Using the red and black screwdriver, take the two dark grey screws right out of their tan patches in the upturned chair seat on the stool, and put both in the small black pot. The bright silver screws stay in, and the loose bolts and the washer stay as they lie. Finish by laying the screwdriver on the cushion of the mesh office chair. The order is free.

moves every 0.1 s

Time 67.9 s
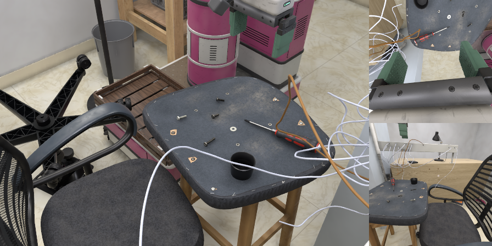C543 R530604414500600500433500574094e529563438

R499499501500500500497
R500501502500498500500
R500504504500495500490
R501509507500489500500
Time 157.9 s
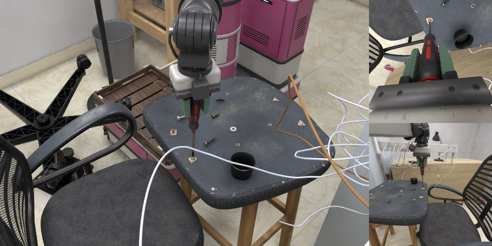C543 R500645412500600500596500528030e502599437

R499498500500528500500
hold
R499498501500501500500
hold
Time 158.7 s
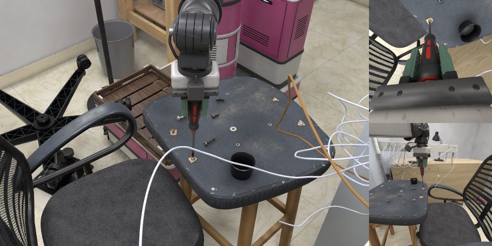C543 R500646412500600500600500504030e502600437

R500504500500499500500
R500505500500491500500
R499506501500481500500
R499506501500463499500
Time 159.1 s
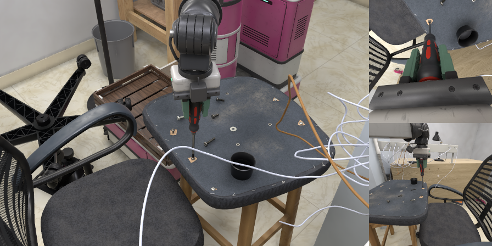C543 R500647412500600500598500521030e502601437

R498506501500448500500
R499506500500440500500
R498506500500438500500
R499506500500437500500
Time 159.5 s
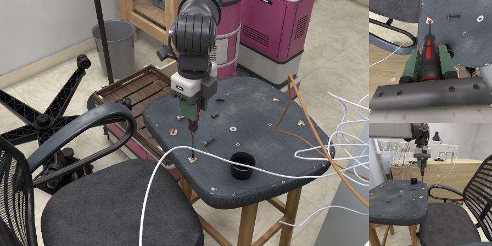C543 R500647412500600500553500585030e502601437

R499506500500437500500
R499506499499437500500
R498506499499437500500
R499506499499437499500
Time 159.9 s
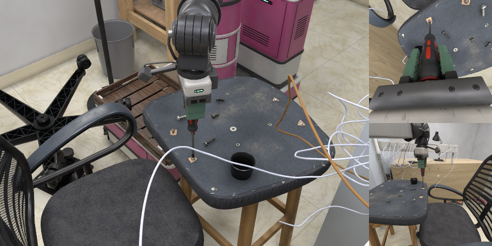C543 R500647412500600501481499598030e501601437

R499506499499438500500
R500506499499438500500
R500506498499437499500
R500506498500437499500
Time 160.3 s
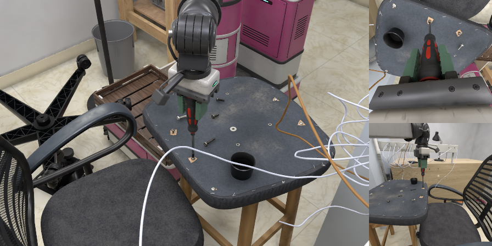C543 R499647412499600501409499541030e502601437

R500506498500437499500
R500506499499437499500
R501506500499437498500
R501506500499437498500
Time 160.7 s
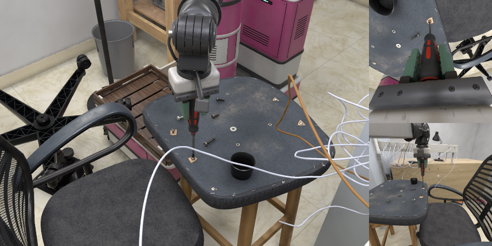C543 R499647412499600500409499458030e502601436

R501506499500437499500
R501506500500437499500
R501506500500438499500
R501506501500438498500
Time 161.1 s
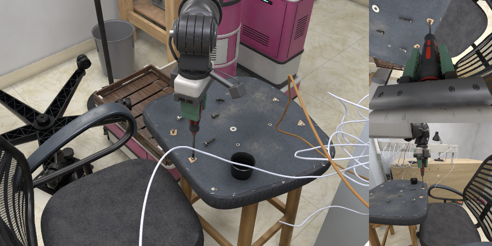C543 R500647412499600500471499404030e502601437

R501506500501437499500
R501506501501437499500
R500506501500437499500
R500506502500437499500
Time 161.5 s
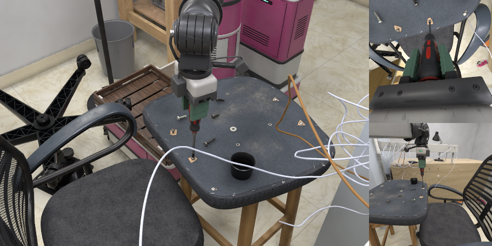C543 R500646412499600499553500415030e502601437

R500506501501437499500
R500506501501438499500
R499502501501461499500
R499496501500493499500
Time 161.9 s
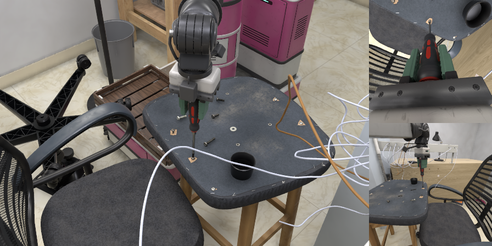C543 R500646412500600500593500464030e502601437

R500493500500525500500
R500493500500546500500
R499496500500557500500
R498497500500560500500
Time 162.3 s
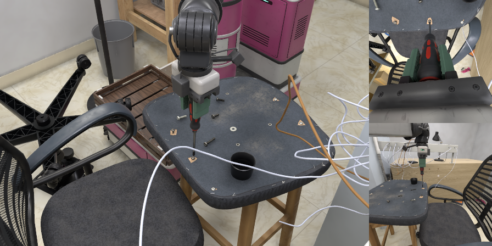C543 R500645412500600500554500416030e502599437

R499498500500561500500
R499498500500561500500
R499498500500561500500
R498498500500561500500
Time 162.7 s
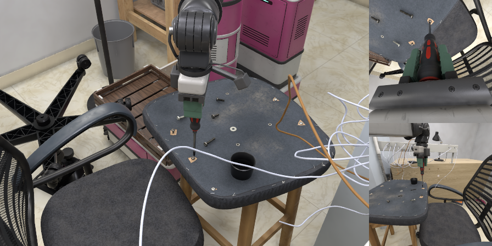C543 R500645411500600500473500404030e502599436

R498498501500561500500
R498499501500561500500
R499498501500561500500
R499498501500561500500
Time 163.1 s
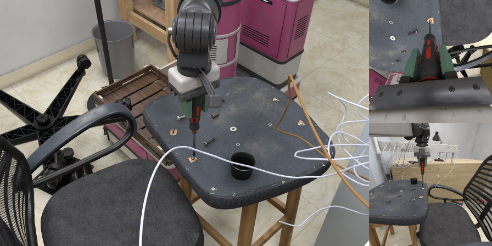C543 R500645411500600500415500448030e502599436

R499498501500561500500
R499499501500561500500
R499498501499561500500
R499498501499561500500
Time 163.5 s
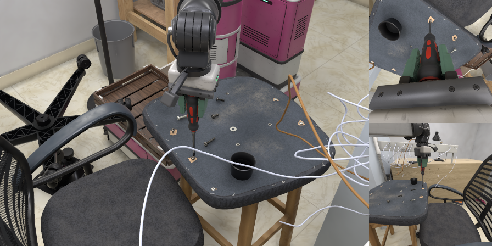C543 R500645412500600500408500540030e501599437

R499498501500561500500
R499499501500561500500
R499498501500561500500
R500498501500561500500
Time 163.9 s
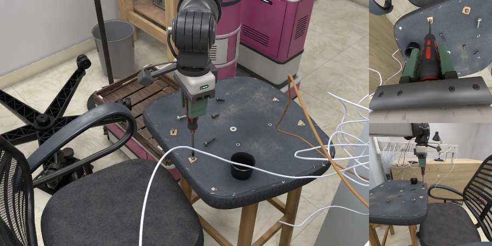C543 R499645412500600500469500595030e501599437

R500498501500561500500
R500499501499561500500
R500498501499561500500
R500498501500561500500
